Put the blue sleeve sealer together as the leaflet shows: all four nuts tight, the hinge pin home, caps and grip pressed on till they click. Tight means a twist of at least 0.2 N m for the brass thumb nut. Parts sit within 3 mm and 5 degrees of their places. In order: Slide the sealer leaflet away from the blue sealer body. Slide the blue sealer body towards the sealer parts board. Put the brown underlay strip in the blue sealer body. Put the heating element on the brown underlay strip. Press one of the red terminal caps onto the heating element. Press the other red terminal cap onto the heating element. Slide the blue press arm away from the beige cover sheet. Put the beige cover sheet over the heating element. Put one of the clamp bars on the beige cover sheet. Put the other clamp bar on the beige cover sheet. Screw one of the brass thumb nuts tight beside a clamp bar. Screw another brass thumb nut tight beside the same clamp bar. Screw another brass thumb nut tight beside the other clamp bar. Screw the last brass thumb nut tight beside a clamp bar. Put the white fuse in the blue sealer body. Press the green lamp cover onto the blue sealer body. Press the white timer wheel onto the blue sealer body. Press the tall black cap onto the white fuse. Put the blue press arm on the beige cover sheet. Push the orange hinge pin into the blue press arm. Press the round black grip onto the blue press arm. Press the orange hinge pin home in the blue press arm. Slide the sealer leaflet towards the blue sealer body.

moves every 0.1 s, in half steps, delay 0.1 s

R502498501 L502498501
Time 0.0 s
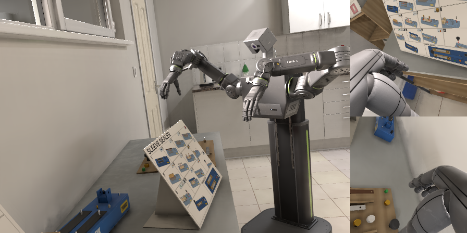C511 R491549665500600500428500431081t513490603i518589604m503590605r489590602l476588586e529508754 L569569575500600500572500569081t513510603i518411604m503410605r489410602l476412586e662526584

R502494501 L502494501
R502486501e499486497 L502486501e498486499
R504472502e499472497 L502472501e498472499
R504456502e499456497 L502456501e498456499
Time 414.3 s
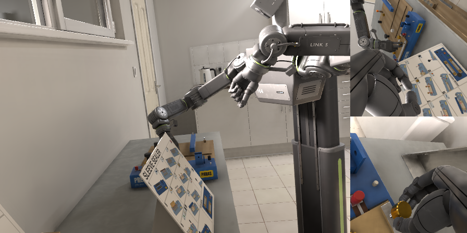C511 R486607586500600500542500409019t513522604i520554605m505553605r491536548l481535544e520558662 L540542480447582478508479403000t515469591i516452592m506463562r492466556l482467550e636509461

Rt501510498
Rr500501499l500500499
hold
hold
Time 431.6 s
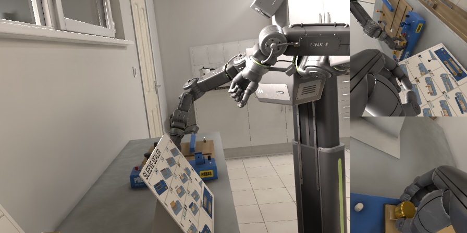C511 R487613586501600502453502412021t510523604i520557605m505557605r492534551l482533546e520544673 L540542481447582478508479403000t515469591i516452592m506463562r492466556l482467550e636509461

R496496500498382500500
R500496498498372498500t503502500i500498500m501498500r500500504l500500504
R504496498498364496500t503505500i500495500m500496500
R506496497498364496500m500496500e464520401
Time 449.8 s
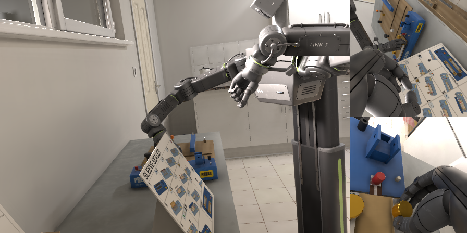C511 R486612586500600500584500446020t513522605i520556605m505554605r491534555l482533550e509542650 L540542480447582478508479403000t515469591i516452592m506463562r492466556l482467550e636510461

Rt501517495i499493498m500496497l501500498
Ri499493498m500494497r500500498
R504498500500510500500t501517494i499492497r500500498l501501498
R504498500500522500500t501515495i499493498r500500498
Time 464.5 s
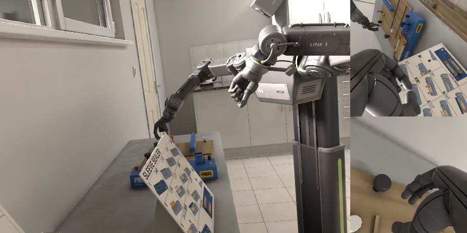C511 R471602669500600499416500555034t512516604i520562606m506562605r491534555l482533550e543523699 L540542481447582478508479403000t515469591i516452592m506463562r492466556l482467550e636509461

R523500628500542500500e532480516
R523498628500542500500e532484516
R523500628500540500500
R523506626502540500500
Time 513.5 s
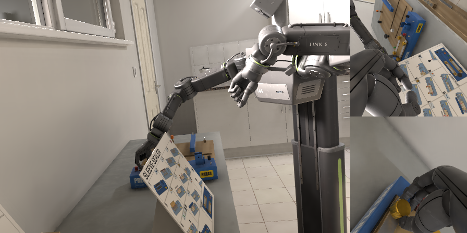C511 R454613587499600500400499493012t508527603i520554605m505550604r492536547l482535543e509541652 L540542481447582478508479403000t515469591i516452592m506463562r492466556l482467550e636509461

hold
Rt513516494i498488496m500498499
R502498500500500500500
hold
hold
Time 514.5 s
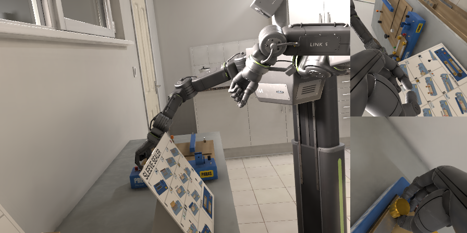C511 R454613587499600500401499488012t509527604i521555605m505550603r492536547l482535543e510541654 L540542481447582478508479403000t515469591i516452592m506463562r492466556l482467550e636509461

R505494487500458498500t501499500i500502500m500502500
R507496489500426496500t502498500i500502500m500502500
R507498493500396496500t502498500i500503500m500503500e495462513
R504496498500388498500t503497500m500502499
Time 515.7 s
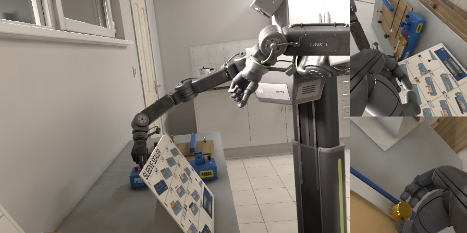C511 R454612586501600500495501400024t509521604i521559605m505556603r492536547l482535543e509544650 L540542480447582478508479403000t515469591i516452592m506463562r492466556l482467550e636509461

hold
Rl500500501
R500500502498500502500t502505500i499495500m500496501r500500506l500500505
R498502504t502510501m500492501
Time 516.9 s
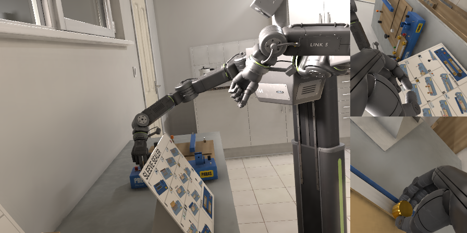C511 R454612586500600500490500401015t511525604i521553605m505553605r492534553l482533548e510544651 L540542480447582478508479403000t515469591i516452592m506463562r492466556l482467550e636509461

R502498502500534500500t507531486i497485494m499484492r500500498
R502498502500534500500t509531486r500500498l500500498
R502498502500536500500i497486495r500500498l500500498
R502498502498536502500
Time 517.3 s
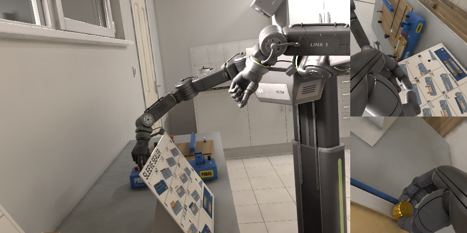C511 R454613586500600500470500405014t507526604i521552605m506553605r492534551l483533546e510542655 L540542480447582478508479403000t515469591i516452592m506463562r492466556l482467550e636509461

R502498502498536500500t512531486m498483492r500500498l500500498
R502498502500534500500
R502498502500536500500t515530486r500501498l500501499
R502498502500536500500e494480499
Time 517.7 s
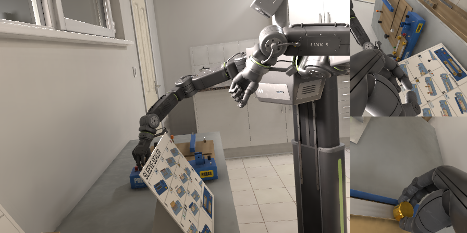C511 R454613586500600500451500413014t505526604i521551605m504554605r492534549l482533544e510539658 L540542480447582478508479403000t515469591i516452592m506463562r492466556l482467550e636509461

R502498500500530500500t516529487
R502496500500518500500t517527487m501485492r500501499l500501499
hold
hold
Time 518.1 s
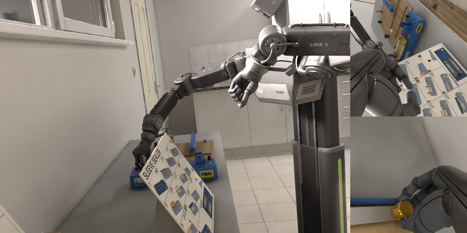C511 R454613586500600500437499423012t506527603i522552605m503552605r492535548l482534543e510536658 L540542481447582478508479403000t515469591i516452592m506463562r492466556l482467550e636509461

Rt518526488i495485494m501486493r499501499
hold
hold
Rt518526488i496485494
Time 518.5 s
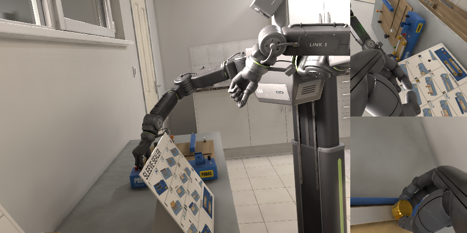C511 R454613586500600500436499423014t507527603i522554605m505552605r491536547l482535542e510536658 L540542481447582478508479403000t515469591i516452592m506463562r492466556l482467550e636509461

hold
Ri496482493
hold
hold
R506496499500500500500
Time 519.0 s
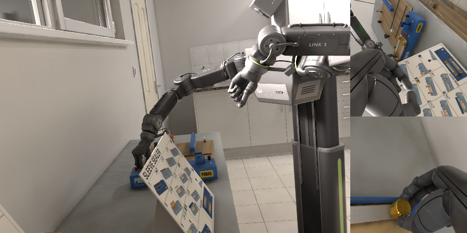C511 R453613587499600500436499423013t510527604i521555605m506550604r491536547l482535542e510536658 L540542481447582478508479403000t515469591i516452592m506463562r492466556l482467550e636509461

hold
Rt516527487i495481492
Ri495480492m499490495
Rt512525489i496482493m499491495
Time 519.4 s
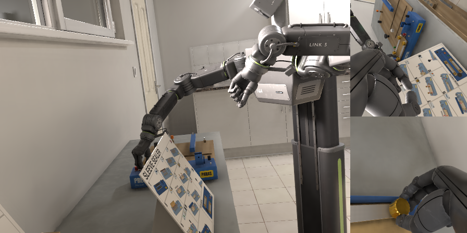C511 R453613587499600500436499423013t511527604i521555605m506549604r491536547l482535542e510536658 L540542481447582478508479403000t515469591i516452592m506463562r492466556l482467550e636509461

R509498495500496500500t506511497i500492498m499496499
R511498493500488500500t499500500i503500500m500501500
R513498490502476498500t500499500i503501500
R511498493502464498500t501498500i501502500m501502500
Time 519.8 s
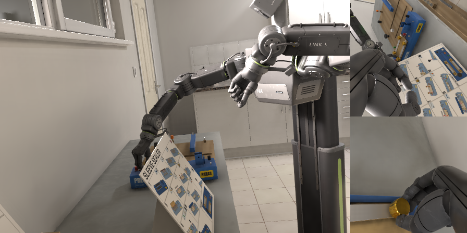C511 R453612587499600500438499422014t511526604i519556606m505549604r491536547l482535542e510536658 L540542481447582478508479403000t515469591i516452592m506463562r492466556l482467550e636509461

R509498495502452498500t502498500i501501500m501502500
R508498497500440500500t502497500i500503500m501503500
R510498497500432500500t502495500i500504500m500507500r500499504l500499503
R510498497498430500500m500508500r500499503
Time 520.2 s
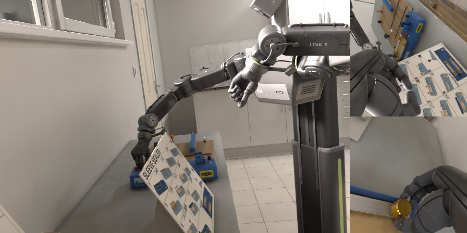C511 R453612587500600501459501409020t511523604i521558606m505553605r491536547l482535542e510539657 L540542481447582478508479403000t515469591i516452592m506463562r492466556l482467550e636509461

R506496499498446500500t501498500i499500499r500498506l500498505
R502498500m500502500r500500503l500499502
Ri499498500m500499501r500500503
R500500502500498500500r500500502l501500501
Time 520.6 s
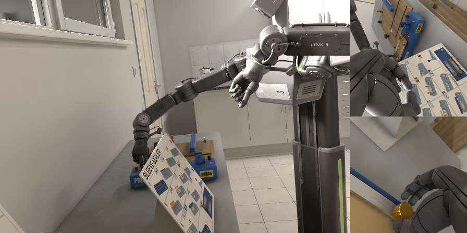C511 R454612586500600500492500400029t512519604i520560605m506561605r491534552l481533547e510544651 L541542480447582478508479403000t515469591i516452592m506463562r492466556l482467550e636509461

hold
Rr500500502
Ri500498500m500498500r500499502l500500503
Rt500504501i500494500m500494500l500500502
hold
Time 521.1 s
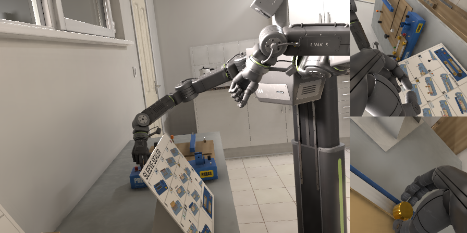C511 R454612586500600500493500400027t512519604i520559606m506559606r491534555l482533548e510544651 L540542480447582478508479403000t515469591i516452592m506463562r492466556l482467550e636509461

Rt500504500i500495500m500495500
Ri500498499m500498499
R504498502t501510497i499495498m499495497r500500498l501500499
Rt502517495i499492497m499492496l501500498
Rt503525491i498488496m499488495r500500497
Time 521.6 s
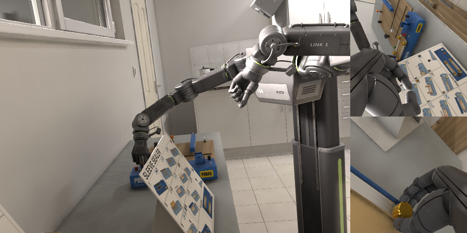C511 R454612586500600500493500400019t512522605i520554605m505554605r491533555l482533550e510544651 L540542480447582478508479403000t515469591i516452592m506463562r492466556l482467550e636509461

R502498502500502500500t504527489i498486495m500487494l501500498
R502496500500506500500t504528488i498485495m500486494r500500498l500500498
R502496500500510500500r500500498
R504496500500516500500t504529487i498484494m499485493r500500498l500500498
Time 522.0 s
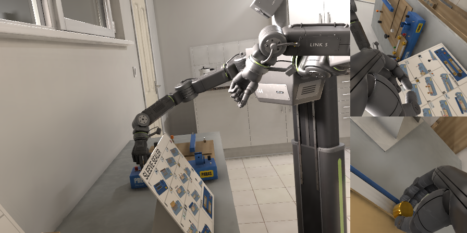C511 R454612586500600500492500400016t512524604i519553605m505553605r492533553l483533547e510544651 L540542481447582478508479403000t515469591i516452592m506463562r492466556l482467550e636509461

R504496500498524500500r500500498e500486514
R504496500498532500500t505529487r500500498l501501498
R502496500500534500500r500500498
R502496500500534500500
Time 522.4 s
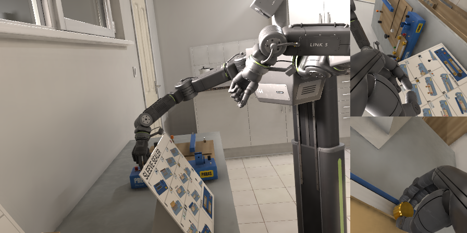C511 R454612586500600499479499402016t509525604i520552605m505553605r492533550l482533545e510542654 L540542481447582478508479403000t515469591i516452592m506463562r492466556l482467550e636509461

R502496500500534500500t509529487r500501498l500501499
R502496500500536500500
R502496500500536500500
R502496500500536500500t512529487i497487495r500501499l500501499
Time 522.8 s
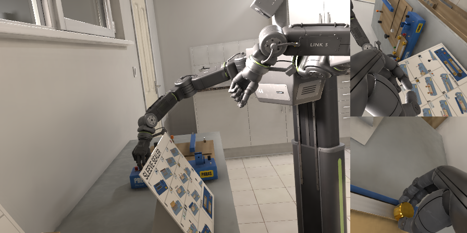C511 R454612586500600500459500409015t507525604i520551605m505553605r492534548l482535544e510539657 L540542480447582478508479403000t515469591i516452592m506463562r492466556l482467550e636509461

R500496500500534500500
R500496500500530500500t516529487r500501499
R500496502500524500500
R500496502500518500500t517530486r500501499
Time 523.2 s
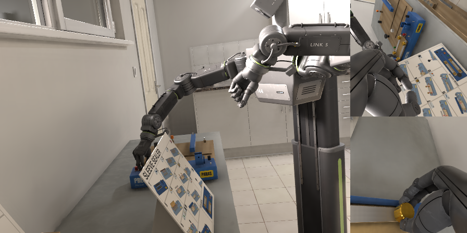C511 R455612585500600500442500418015t504525603i519550604m505554605r492535547l482535543e509536657 L540542480447582478508479403000t515469591i516452592m506463562r492466556l482467550e636509461

R500496502500514500500e498492496
R500496502500514500500t518530486m499484493
R502498502500496500500
Rt519530486i498487495
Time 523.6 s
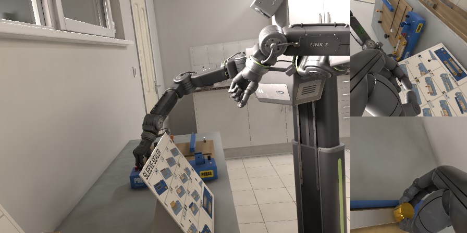C511 R454612585500600500435500424015t505525603i519551605m505554605r492536547l482536543e509535657 L540542480447582478508479403000t515469591i516452592m506463562r492466556l482467550e636509461

hold
Rt520530486
hold
Rt511516495i499493497m500492496
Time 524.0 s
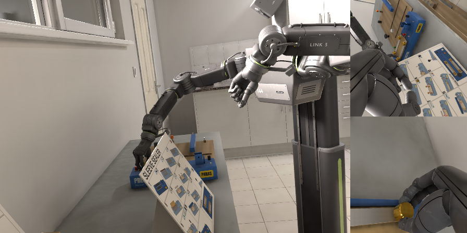C511 R454612586500600500439500421015t507525604i520551605m504554605r492536547l482536543e509534657 L540542481447582478508479403000t515469591i516452592m506463562r492466556l482467550e636509461

Rt492499500i500501500m500499500
Rt487488503m500502500
R501498508t488484504i500505501m500503500
Rt489485503i500504500m500504500
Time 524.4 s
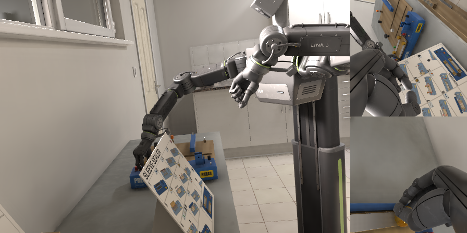C511 R455612584500600499438500421003t522536601i519550604m504553605r492536547l482536543e509534657 L541542480447582478509479403000t515469591i516452592m506463562r492466556l482467550e636509461

Rt489487502i500504500m500504500
Rt489489500i500509501m501509501r500500502l500499503
Rt497493500i500508501m501507500r500499503
Rt501496500m501504500r500498506l501498505
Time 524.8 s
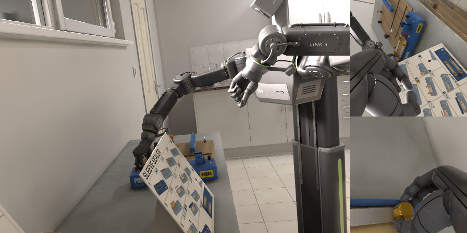C511 R454612586500600500438500422026t510519604i520556605m504559605r492536547l482535543e509534657 L540542481447582478508479403000t515469591i516452592m506463562r492466556l482467550e636509461

Rt504500501m501500500l500499503
Rl500500502
R502498502t502501500r500500502l500500501
R502492502l500500501
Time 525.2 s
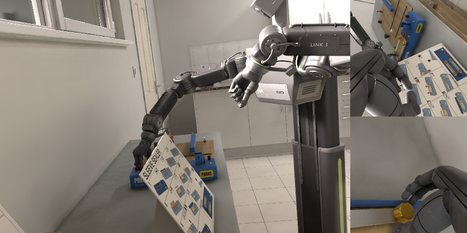C511 R455612585500600500438500422034t511515605i520562606m505562605r492534553l482534548e509534657 L540542480447582478508479403000t515469591i516452592m506463562r492466556l482467550e636509461

R502486502r500500502l500500501
R502476502l500500501
R502470502r500500502l500499502
R502470500
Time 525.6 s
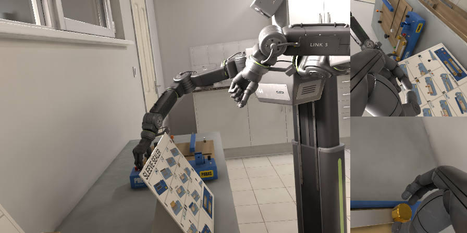C511 R455611586500600500438500422033t512516604i520562606m505562606r492534555l482534549e509534658 L540542480447582478508479403000t515469591i516452592m506463562r492466556l482467550e636509461

hold
hold
hold
hold
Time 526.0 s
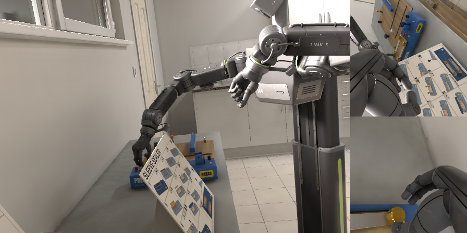C511 R455607585500600500438500422033t512516604i520562606m505562606r492534556l482533550e509532659 L540542480447582478508479403000t515469591i516452592m506463562r492466556l482467550e636509461

Ri500501500
Rt500494501i499508501m500492496
Rt500484501i496518501m499481483
Rt500477500i496522500m500476467
Rt500479498i495519497m500483463
Ri496510497
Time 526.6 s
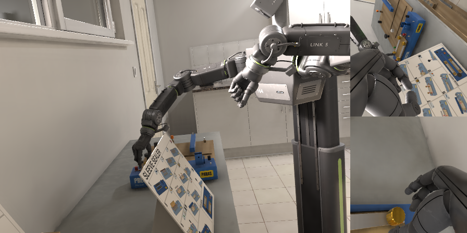C511 R455607585500600500438500422046t512503606i517579607m504544589r492534556l482533550e509532659 L540542480447582478508479403000t515469591i516452592m506463562r492466556l482467550e636509461

Rm500498491
Rm500500496
hold
R502490504t501510501i500495501
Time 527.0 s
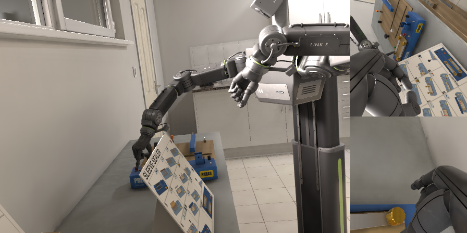C511 R455607585500600500438500422060t512490603i513589604m505536564r492534556l482533550e509532659 L540542480447582478508479403000t515469591i516452592m506463562r492466556l482467550e636509461

R505476506t500515501i500489501
R515468522500496500500t500515501i500489501
R528470551500490500500t500512500i500488500
R546482581500484500500t500513500i500487500
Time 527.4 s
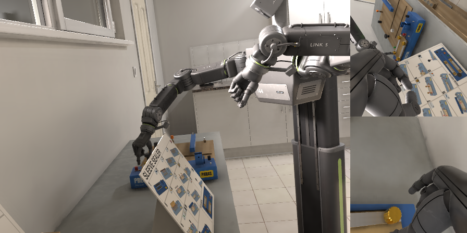C511 R456603587500600500439500421040t512504605i513578605m505537562r492534556l482533550e510531661 L540542480447582478508479403000t515469591i516452592m506463562r492466556l482467550e636509461

R556490604500480500500t500514500i500487500
R564496615500478500500t500512500i500488500
R566500619500478498500t500508500i500488500
R568500619500476498500t500502500i500494500
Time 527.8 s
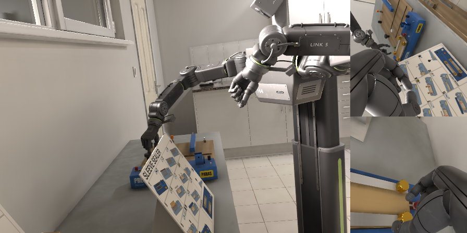C511 R465602605499600500448499414018t512519605i513563605m505537562r492534556l482533550e518529676 L540542481447582478508479403000t515469591i516452592m506463562r492466556l482467550e636509461

R566500619500476498500t501507498i501491498m500500499r500500499l501500499
R566500619500476498500t500501500i500498500m501500500l501500500
R566500619500476498500t500502500i500497500
R566500619500478498500t501512497i501488497m500500499r500500499l500500499
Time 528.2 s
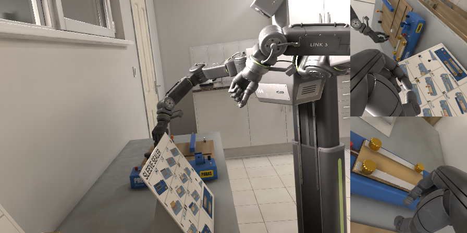C511 R476602625499600500461499408010t513523604i513555605m505537562r492534555l482533550e531527691 L540542481447582478508479403000t515469591i516452592m506463562r492466556l482467550e636509461

R568500621502478498500t500501500i499500500m500500501r500500501l499500500
R568500621502482500500t501506499i501494499m499500500r499500500l500500499
R566498619t501513496i502488496m500500498r500500498l500501498e581478541
R566500619500502498500t500501500i500499500m499500500r499500500l501500500e587480538
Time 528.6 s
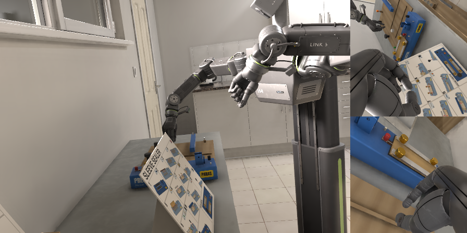C511 R487602646499600500472500404002t513529603i514550604m505537562r492534555l482533549e546523700 L540542481447582478508479403000t515469591i516452592m506463562r492466556l482467550e636509461

R566500619500514498500t499493502i499507502m500500501r500500501l500500501e594480533
R566500621500526498500e598478527
R566500619500536500500e603478522
R566500619500542500500
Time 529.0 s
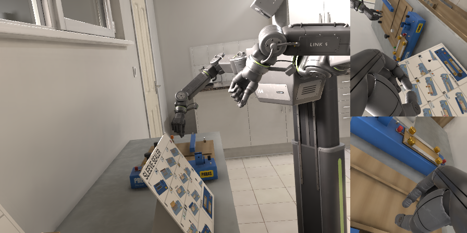C511 R498602666500600500463500407006t513526604i513552605m505537562r492534555l482533550e562519706 L540542481447582478508479403000t515469591i516452592m506463562r492466556l482467550e635509461

R566500617500544500500
R568500619500546498500
R568500619502546498500
R566500619502546498500
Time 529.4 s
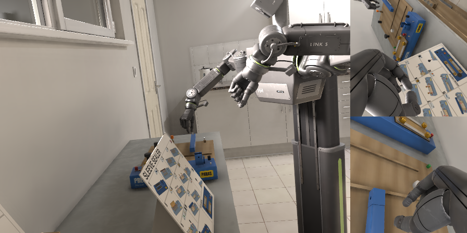C511 R509602687500600499440499420008t513524605i513553605m505537562r492534556l482533550e580516708 L540542481447582478508479403000t515469591i516452592m506463562r492466556l482467550e635509461

R566498617502546500500
R566498617500546500500
R566500617500546500500
R561512608500542500500
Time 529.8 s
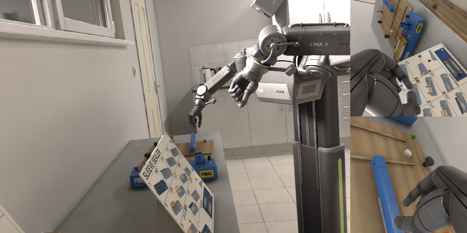C511 R520602707500600499420500440008t513524605i513553605m505537562r492534556l482533550e594516707 L540542481447582478508479403000t515469591i516452592m506463562r492466556l482467550e635509461

R551532591502536500500e526522495
R535546562502524500500
R518550534502514500500
R506540513
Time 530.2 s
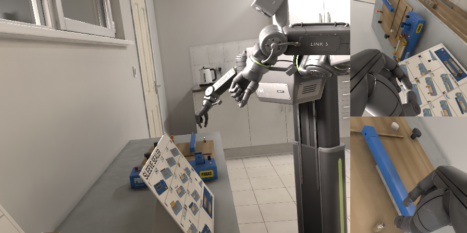C511 R528607722500600499410499457008t513524605i513553605m505537563r492534556l482533550e601520706 L541542481447582478508479403000t515469591i516452592m506463562r492466556l482467550e635509461

hold
R500508498
R502500498
hold
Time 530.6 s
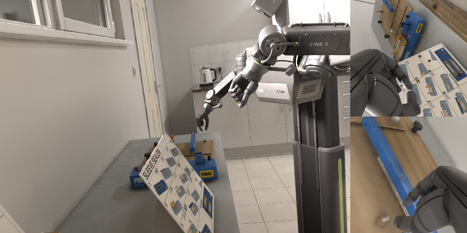C511 R529611723500600500409500458008t513524605i513553605m505537563r492534556l482533550e600524706 L540542481447582478508479403000t515469591i516452592m506463562r492466556l482467550e635509461

hold
R500514500
R498530500500498500500
R498550502
R498558502e490556497
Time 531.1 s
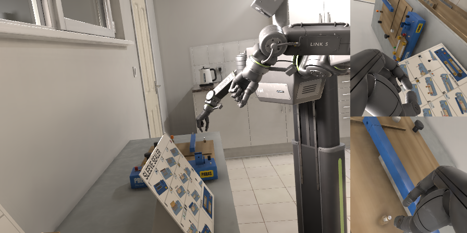C511 R529613723500600500409500458008t513524605i513553605m505537563r492534556l482533550e599526706 L541542481447582478508479403000t515469591i516452592m506463562r492466556l482467550e635509461

R498554502e493552495
R500540500e494540497
R502520500e496518498
R502508498e500508498
